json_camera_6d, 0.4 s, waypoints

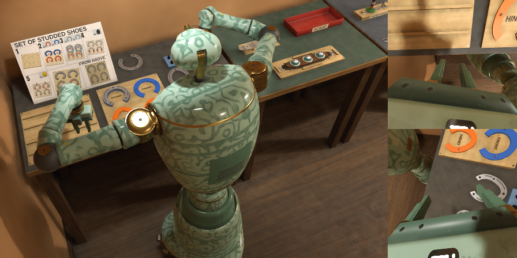R 15 -323 1760, -24 91 34, -78 -39 49, 110. L -458 2 1541, 2 64 77, 99 -12 8, 35. Base. Camera 1303, -1 -64 -77
{"right": {"position": [0.015, -0.323, 1.760], "rotation": [-0.579, 0.144, -0.803, -0.780, -0.386, 0.493], "gripper": 0.110}, "left": {"position": [-0.458, 0.002, 1.541], "rotation": [-0.141, -0.757, 0.638, 0.990, -0.118, 0.078], "gripper": 0.035}, "base": [0.000, 0.000, 0.000]}

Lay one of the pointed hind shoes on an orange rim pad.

{"right": {"position": [0.012, -0.354, 1.818], "rotation": [-0.490, 0.491, -0.720, -0.857, -0.424, 0.294], "gripper": 0.110}, "left": {"position": [-0.457, 0.002, 1.541], "rotation": [-0.141, -0.758, 0.637, 0.990, -0.118, 0.078], "gripper": 0.035}, "base": [0.000, 0.000, 0.000]}
